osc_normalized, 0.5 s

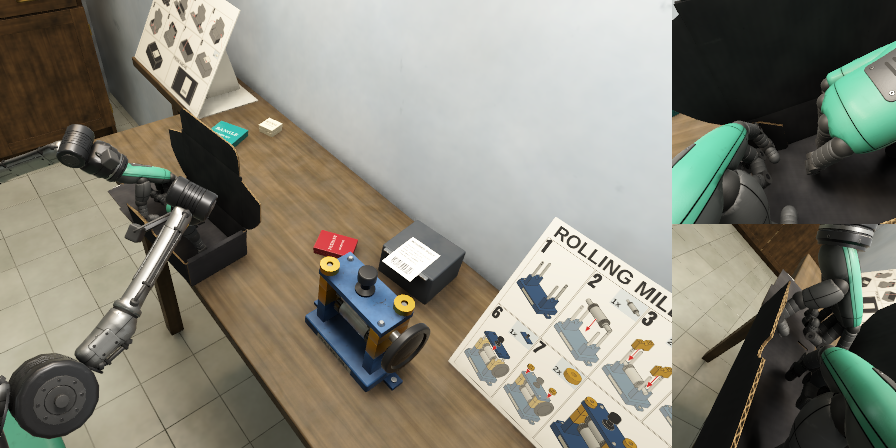R 629 -40 836, 20 -1 -98, 6 100 0, 56, tips 15 -2 125, 15 95 125, 6 44 75, -10 40 66, -22 39 59. L 619 41 839, 5 -43 -90, -100 -10 -1, 29, tips 13 -17 110, 15 -80 111, 6 -43 75, -10 -40 66, -21 -39 59. Base. Camera 377 -727 1559, 49 53 -69, 78 -62 7

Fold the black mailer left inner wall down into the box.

[0.000, 0.000, 0.000, 0.000, 0.000, 0.000, 0.15, -0.013, 0.022, 0.002, -0.013, -0.040, 0.012, 0.000, 0.000, 0.000, 0.000, 0.000, 0.000, 0.000, 0.000, 0.000, -0.044, 0.404, 0.018, 0.015, -0.106, 0.052, 0.24, 0.004, 0.016, 0.000, 0.000, 0.000, 0.000, 0.000, 0.000, 0.000, 0.000, 0.000, 0.000, 0.000, 0.000, 0.000, 0.000, -0.001, -0.002]
